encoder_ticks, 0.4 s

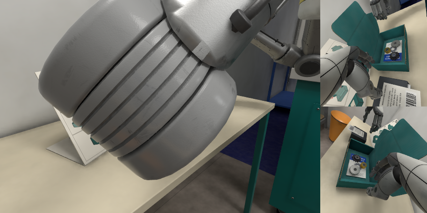R joints -11 29 -1 138 52 -88 -27, 394 -285 169, 0 0 -100, 59 81 0, 29, tips 15 28 134, 25 73 135, 6 73 135, -11 74 132. L joints 28 43 -59 129 39 -63 12, 453 60 168, 1 0 -100, -40 92 0, 75, tips 12 -9 134, 25 -105 136, 6 -95 136, -11 -95 131. Torso joints 893. Base. Camera 187 588 372, 43 -83 -36, -89 -45 -1
1922,2375,2040,3614,2641,1049,1736,29,15,28,134,25,73,135,6,73,135,-11,74,132,2367,2539,1379,3520,2488,1335,2183,75,12,-9,134,25,-105,136,6,-95,136,-11,-95,131,893,0,0,2048

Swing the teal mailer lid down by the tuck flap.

1921,2375,2041,3615,2642,1048,1736,29,15,28,134,25,74,135,6,73,135,-11,74,132,2367,2540,1379,3522,2488,1335,2184,59,13,-26,133,25,-94,137,6,-89,135,-12,-94,131,893,0,0,2048
